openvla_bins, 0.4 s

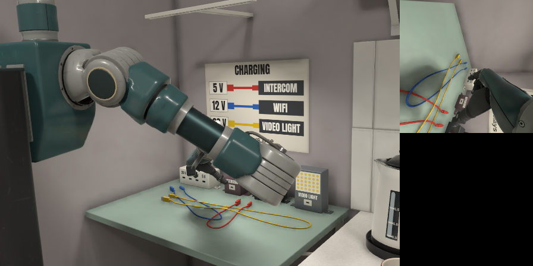R 28 139 1219, 44 66 60, -75 -9 65, 72, tips 15 -12 123, 15 106 124, 6 44 74, -10 40 66, -21 39 60. Base. Camera 455, -5 -98 -17

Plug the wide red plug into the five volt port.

137 134 133 128 123 126 180 128 131 129 128 125 128 128 128 128 128 128 128 128 128 128 128 128 128
